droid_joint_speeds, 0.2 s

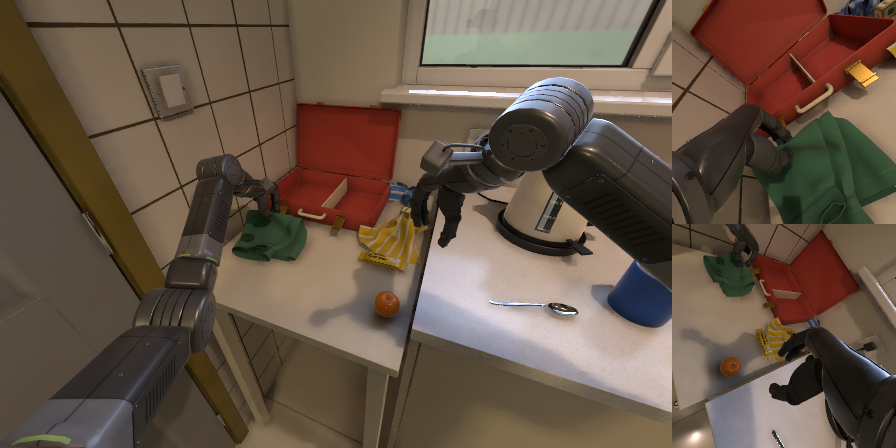R joints 93 20 -59 92 67 -89 30, 541 -6 1051, 0 0 -100, 82 57 0, 46, tips 15 17 124, 24 77 125, 6 78 125, -10 40 66, -21 39 60. L joints 66 24 1 56 26 -77 -19, 703 407 911, 12 -1 -99, -99 9 -12, 4, tips 14 -34 124, 23 -52 126, 6 -54 125, -10 -43 56, -22 -42 51. Torso joints 226. Base. Head 17 29. Camera 135 29 1330, 78 26 -57, 30 -95 -3

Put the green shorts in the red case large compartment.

[0.00, 0.00, 0.00, 0.00, 0.00, 0.00, 0.00, 0.52, 0.000, 0.000, 0.000, 0.000, 0.000, 0.000, 0.000, 0.000, 0.000, 0.000, 0.000, 0.000, 0.000, 0.000, 0.000, 0.12, -0.02, 0.00, -0.11, 0.00, 0.11, -0.03, 1.00, 0.000, 0.000, 0.000, 0.000, 0.000, 0.000, 0.000, 0.000, 0.000, 0.000, 0.000, 0.000, 0.000, 0.000, 0.000, 0.000, 0.000, 0.000, 0.00, 0.00, 0.00]
